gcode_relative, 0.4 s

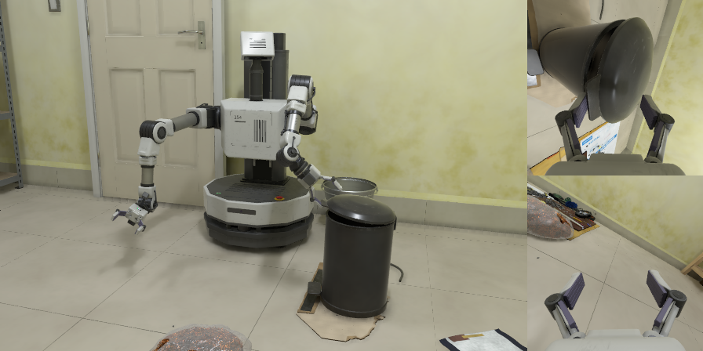R 716 -330 263, 99 11 -8, 14 -85 50, 96. L 593 450 416, -13 72 -68, -12 67 73, 82. Camera 2243 675 930, -93 -27 -25, -28 96 1

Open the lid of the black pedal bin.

T1 G91 G1 X-0.3 Y-0.5 Z-0.1
T2 G91 G1 X-5.2 Y29.4 Z81.7 A-2.6 B-0.4 C0.1 S67.7
